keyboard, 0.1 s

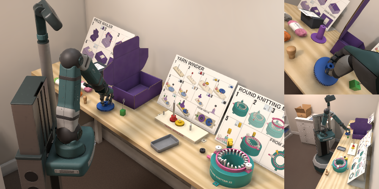R -204 1275 1997, -17 98 12, 57 0 82, 18, tips 15 31 124, 21 64 125, 4 64 125. Base. Camera 1313, 0 52 85, 100 0 0

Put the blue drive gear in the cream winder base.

> d5 r19 s4 e1 x15
